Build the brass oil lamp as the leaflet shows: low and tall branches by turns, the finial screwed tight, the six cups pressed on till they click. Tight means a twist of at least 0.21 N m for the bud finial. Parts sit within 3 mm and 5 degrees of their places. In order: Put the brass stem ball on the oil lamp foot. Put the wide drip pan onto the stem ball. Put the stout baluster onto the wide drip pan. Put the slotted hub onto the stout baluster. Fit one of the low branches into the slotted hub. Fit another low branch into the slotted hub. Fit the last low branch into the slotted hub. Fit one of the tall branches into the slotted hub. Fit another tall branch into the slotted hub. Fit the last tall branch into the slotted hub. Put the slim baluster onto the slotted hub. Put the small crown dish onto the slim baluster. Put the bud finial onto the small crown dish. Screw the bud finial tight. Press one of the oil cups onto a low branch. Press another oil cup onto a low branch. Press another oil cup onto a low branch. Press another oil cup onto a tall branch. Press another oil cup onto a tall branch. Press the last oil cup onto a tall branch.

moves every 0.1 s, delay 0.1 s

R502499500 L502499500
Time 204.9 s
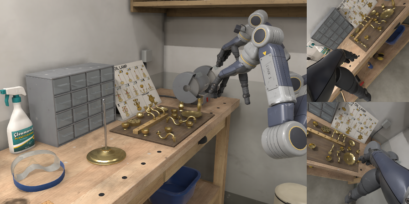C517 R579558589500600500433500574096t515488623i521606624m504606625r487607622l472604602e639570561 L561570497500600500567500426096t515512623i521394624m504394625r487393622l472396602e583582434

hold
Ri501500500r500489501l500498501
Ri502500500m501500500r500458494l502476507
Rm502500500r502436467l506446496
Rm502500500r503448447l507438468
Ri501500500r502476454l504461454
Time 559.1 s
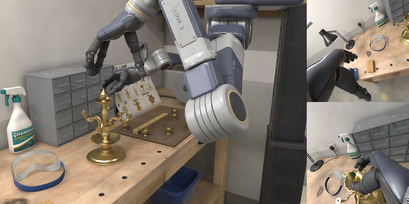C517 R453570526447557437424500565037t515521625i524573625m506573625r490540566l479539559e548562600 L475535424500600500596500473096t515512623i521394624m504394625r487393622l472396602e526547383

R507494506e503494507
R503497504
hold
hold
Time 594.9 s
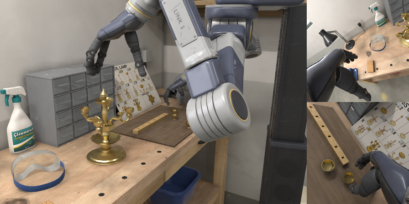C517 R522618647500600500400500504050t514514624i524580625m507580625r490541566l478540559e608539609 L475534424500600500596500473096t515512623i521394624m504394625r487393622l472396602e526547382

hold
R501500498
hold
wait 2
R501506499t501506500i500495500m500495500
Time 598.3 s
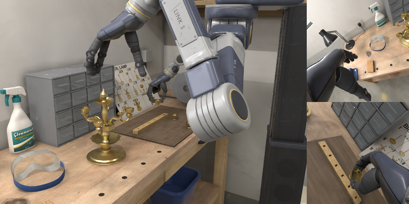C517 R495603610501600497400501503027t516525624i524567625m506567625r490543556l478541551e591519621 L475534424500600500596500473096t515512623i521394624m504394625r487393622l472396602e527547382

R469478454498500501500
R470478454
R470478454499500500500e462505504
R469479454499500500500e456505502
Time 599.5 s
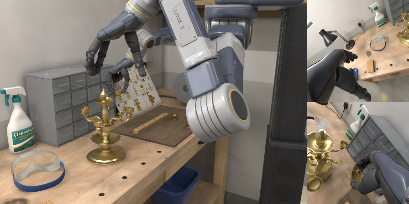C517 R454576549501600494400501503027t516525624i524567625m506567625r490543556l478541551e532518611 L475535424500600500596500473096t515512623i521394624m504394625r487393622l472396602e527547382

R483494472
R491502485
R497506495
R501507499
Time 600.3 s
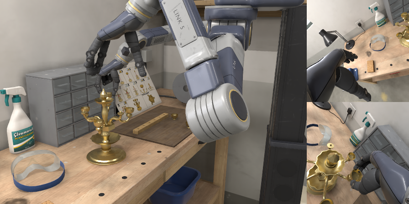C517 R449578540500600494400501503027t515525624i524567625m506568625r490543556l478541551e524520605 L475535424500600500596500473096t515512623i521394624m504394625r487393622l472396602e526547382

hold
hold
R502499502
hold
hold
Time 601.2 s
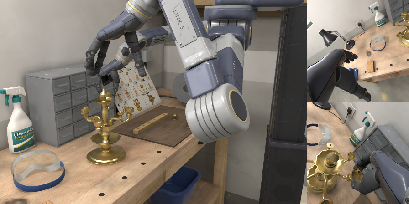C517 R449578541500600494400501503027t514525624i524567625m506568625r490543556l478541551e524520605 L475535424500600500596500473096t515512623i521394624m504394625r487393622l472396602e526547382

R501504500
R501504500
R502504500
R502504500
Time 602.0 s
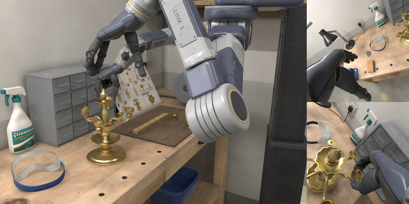C517 R448582540500600495400500503027t515525624i524567625m506568625r490543556l478541551e524522605 L475535424500600500596500473096t515512623i521394624m504394625r487393622l472396602e526547382

R501499500
hold
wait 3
Rt502519495
Rt501509498i499495499m500495498
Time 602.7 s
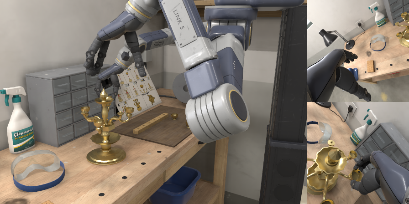C517 R448582540500600495400501503028t515524624i524567625m506568625r490543556l478541551e524522605 L475535424500600500596500473096t515512623i521394624m504394625r487393622l472396602e526547382

R502500500t500499500i500501500m500501500
Rt500498500i500502500m500502500
Rt500498500i500503500m500503500
Rt500497500i500504500m500504500
R501498501t500493500i500508500m500508500r500498502l500499501
R501492501t500494500m500506500r500499504l500499503
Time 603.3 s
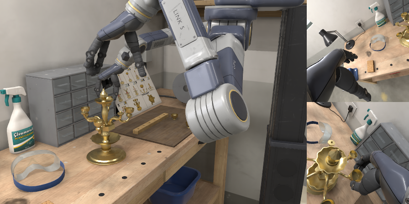C517 R449582540501600495400501503035t515521624i524571625m506572625r490543556l478541551e524522605 L475535424500600500596500473096t515512623i521394624m504394625r487393622l472396602e526547382

R501486502r500497505l501497504
R502485501m500501500r500499506l501499506
R502488501l500500504
R501493501r500500504l500500503
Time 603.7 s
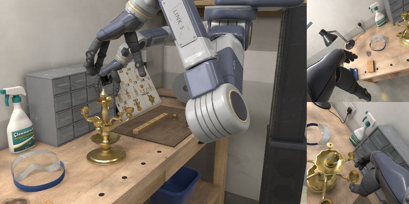C517 R449577540500600495400501503046t515516624i524577625m506577625r490540562l479539556e524520605 L475535424500600500596500473096t515512623i521394624m504394625r487393622l472396602e526547382

Rl500500502
Rr500500502
Rl501500501
R503499502t500498500i500503500m500503500r500500501
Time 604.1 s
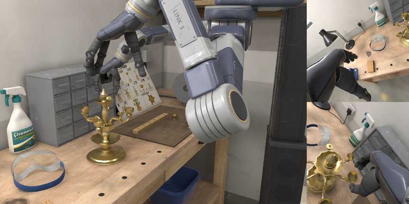C517 R448576541500600495400501503046t515516624i524577625m506577625r490540565l479539559e524520605 L475535424500600500596500473096t515512623i521394624m504394625r487393622l472396602e526547382

R507498507500501500500
R512498514499502500500
R521502525497503501500e527500519
R529508536496505501500
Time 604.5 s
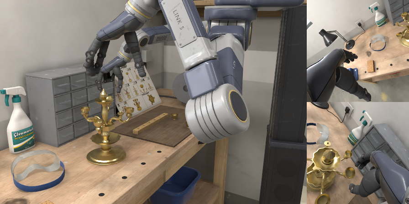C517 R453576547500600493400500506050t515514624i524580625m506580625r490540566l479539559e531520610 L475535424500600500596500473096t515512623i521394624m504394625r487393622l472396602e526547382

R535514544495507501500
R539519546494508501500e561515523
R540521547494508501500e566515517
R540522546494508501500e568514510
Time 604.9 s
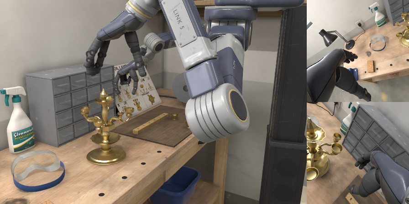C517 R469584567497599485402500517050t515514624i524580625m506580625r490540566l479539559e557526621 L475534424500600500596500473096t515512623i521394624m504394625r487393622l472396602e526547382

R540522545494508501500e569510504
R540522545494508501500e566504498
R540523545495506501500
R540524545497504501500
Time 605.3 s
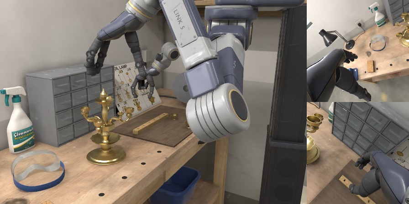C517 R486594586493597477404500528050t515514624i524580625m506580625r490540566l479539559e586528621 L475534424500600500596500473096t515512623i521394624m504394625r487393622l472396602e526547382

R539523544498503500500
R539523543e529476494
R539523543500500500500e521474495
R538523543e524494490
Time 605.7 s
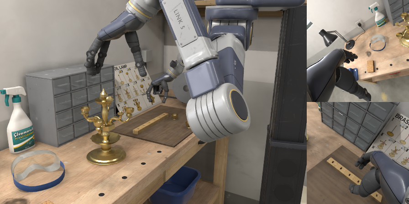C517 R502604606492597475405500530050t515514624i524580625m506580625r490540566l479539559e601520617 L475534424500600500596500473096t515512623i521394624m504394625r487393622l472396602e526547382

R538523542
R538523539
R533519533
R525516525e510520487
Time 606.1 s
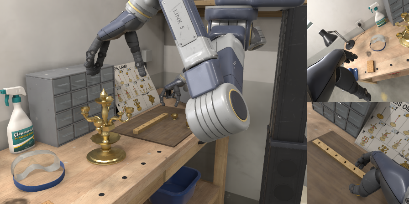C517 R518614623492596475405500531051t515514624i524580625m506580625r490540566l479539559e614532608 L475534424500600500596500473096t515512623i521394624m504394625r487393622l472396602e526547382

R514512515e502509495
R506509507e499505499
R502505502e499502500
hold
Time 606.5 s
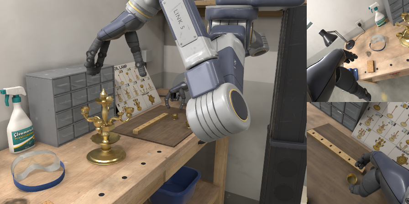C517 R521618628492597475405500530051t515514624i524580625m506580625r490540566l479539559e614535607 L475535424500600500596500473096t515512623i521394624m504394625r487393622l472396602e526547382

hold
hold
hold
hold
hold
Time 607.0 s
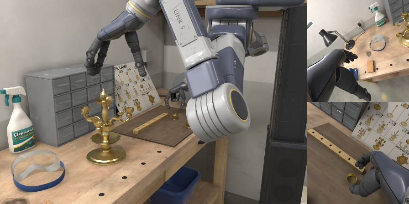C517 R521618628492597475405500530051t515514624i524580625m506580625r490540566l479539559e614535607 L475534424500600500596500473096t515512623i521394624m504394625r487393622l472396602e526547382

R500500499
hold
R501499499
hold
R501500499t500504500i500497500m500497500
R501506499t500506500i500495500m500495500
R501512499i500495500
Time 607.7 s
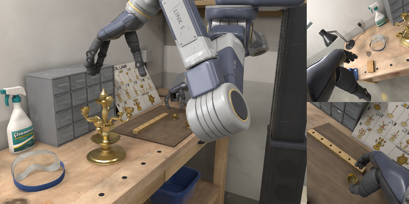C517 R521619627492597475405500530048t515516624i524579625m506579625r490540566l479539559e614536607 L475534424500600500596500473096t515512623i521394624m504394625r487393622l472396602e526547382

R501516499i500495500m500495500
R501518499t500503500i500495500m500495500
R501515500i500495500m500495500
R501511500t500503500i500495500m500495500
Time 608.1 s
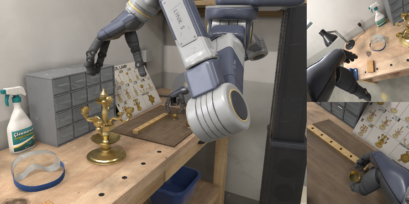C517 R521626627492597475405500530036t515521624i524572625m506572625r490540566l479539559e613542605 L475534424500600500596500473096t515512623i521394624m504394625r487393622l472396602e526547382

R501506499t500503500i500495500m500495500
Ri500495500m500495500
Rt500501500i500499500m500499500
Rt501510498i499496498m500497498r500500499l500500499
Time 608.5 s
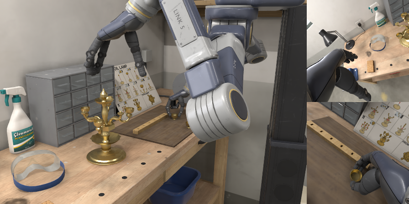C517 R521628627492597475405500530031t515522624i524567626m506568625r490540566l479539559e612543605 L475534424500600500596500473096t515512623i521394624m504394625r487393622l472396602e526547382

Rt502518496i499493498m499493497r500500497l500500497
Rt502521494i498491497m499491496
Rt502520495i499490498m500490497r500500497
Rt501519495i499489497r500500497l501501498
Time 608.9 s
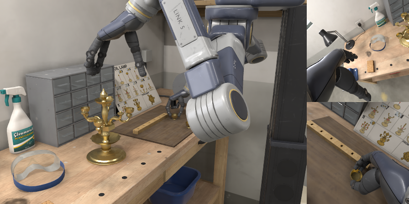C517 R521628627492597475405500530028t515525624i524567625m506568625r490540563l479539557e612543605 L475534424500600500596500473096t515512623i521394624m504394625r487393622l472396602e526547382

Rl501501498
Rr500500497l501501498
Rr500500497l500500498
R501494500e501493503
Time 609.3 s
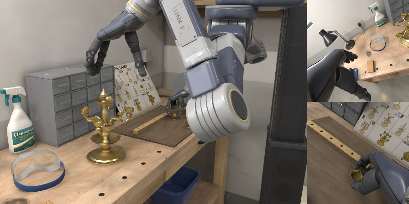C517 R521628627492597475405500530027t515525624i524567625m507567625r490540560l479540554e612543605 L475534424500600500596500473096t515512623i521394624m504394625r487393622l472396602e526547382

R500486499t502520495r500501497l500500498
R496480492501498500500
R491476482501495500500
R485473469501491500500r499501499l500501499e496478511
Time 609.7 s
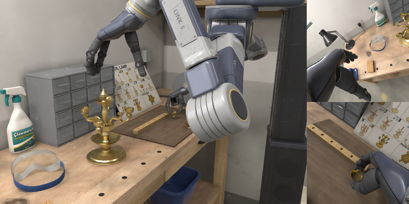C517 R520622625493597476404500528027t515525624i524567625m507567625r490541557l479540552e613536607 L475534424500600500596500473096t515512623i521394624m504394625r487393622l472396602e526547382

R479472459500489501500e490475515
R476472454500487501500
R475473453501486500500r500502499l500501499
R475473452501485500500e473477518
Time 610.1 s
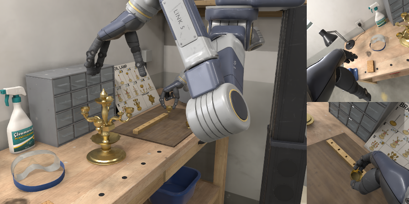C517 R511610607497597476401499511027t515525624i524567625m507567625r490541556l478541551e606525614 L475534424500600500596500473096t515512623i521394624m504394625r487393622l472396602e526547382

R475474451501484501500e470479517
R476474451501484501500e465483515
R476475451501485501500e462486513
R475476451500485501500e458486512
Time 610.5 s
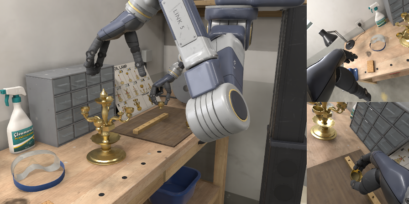C517 R500599586502598478401499487027t515525624i524567625m507567625r490543556l478542550e591517621 L475535424500600500596500473096t515512623i521394624m504394625r487393622l472396602e526547382

R476477450500485501500e453488509
R476478449501485501500e450492505
R476479449501486501500e449493502
R476481449500488501500e445492497
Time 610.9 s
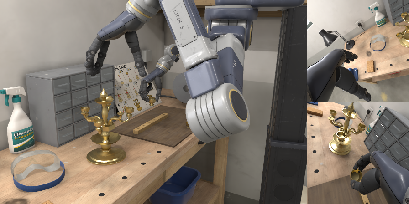C517 R489589563506598480407498464027t515525624i524567625m507568625r490543556l478542550e569512623 L475534424500600500596500473096t515512623i521394624m504394625r487393622l472396602e526547382

R476482448500489501500e444491493
R477482448500493501500e445492488
R477483448e446491483
R477484448e446492477
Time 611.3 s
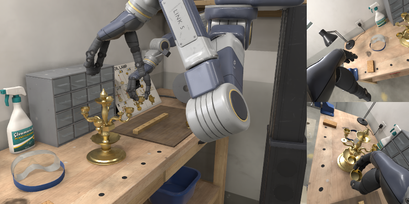C517 R479581540508598481412498452027t515525624i524567625m507567625r490543556l478542550e544508617 L475535424500600500596500473096t515512623i521394624m504394625r487393622l472396602e526547382

R477484448500500501500e450495475
R478485450e454497472
R480487455t503520494m499489496e460498471
R486496467e470502475
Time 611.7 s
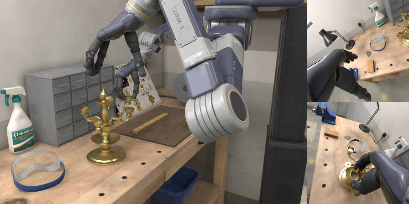C517 R468575518507598481412497452027t515525624i524567625m507567625r490543556l478542550e524506605 L475535424500600500596500473096t515512623i521394624m504394625r487393622l472396602e526547382

R493505481
R498508494
R501508500
R502505501
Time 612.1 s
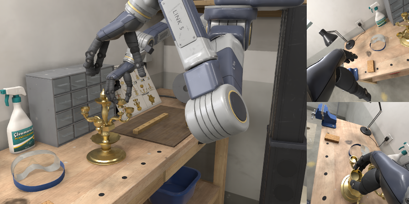C517 R465577510507598481412497452027t516525624i524567625m506567625r490543556l478542550e519508601 L475535424500600500596500473096t515512623i521394624m504394625r487393622l472396602e526547382

hold
hold
hold
R502501501501500501500
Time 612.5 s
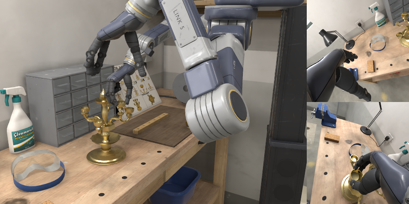C517 R465578510507598481412497452027t516525624i524567625m506567625r490543556l478542550e519509601 L475535424500600500596500473096t515512623i521394624m504394625r487393622l472396602e526547382

R502503501502500502500
R502504501
R502505501501500501500
R501505501
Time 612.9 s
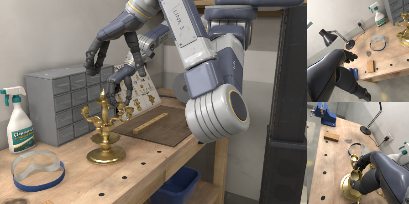C517 R465580510505598483412496452027t516525624i524567625m506567625r490543556l478542550e518510600 L475535424500600500596500473096t515512623i521394624m504394625r487393622l472396602e526547382

R501505501
R501504501
R502504501
hold
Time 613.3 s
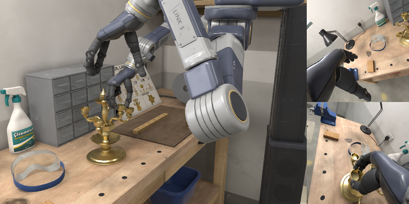C517 R465582510505598483412496452027t516525624i524567625m506567625r490543556l478542550e518511600 L475535424500600500596500473096t515512623i521394624m504394625r487393622l472396602e526547382

hold
hold
R501502501t500511498i499495499m500495499
R501503501t500501500i500499500m500499500
Rt500499500i500501500m500501500
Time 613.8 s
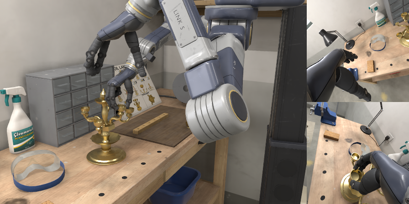C517 R465582510505598483412496452028t516524624i524567625m506567625r490543556l478542550e518511600 L475535424500600500596500473096t515512623i521394624m504394625r487393622l472396602e526547382

Rt500498500i500503500m500503500
R501500501t500497500i500504500m500504500
R501497501t500493500i500508500m500508500r500499502l500499501
R502491502t499494500i500507500m500507500r500498504l500499503e500491499
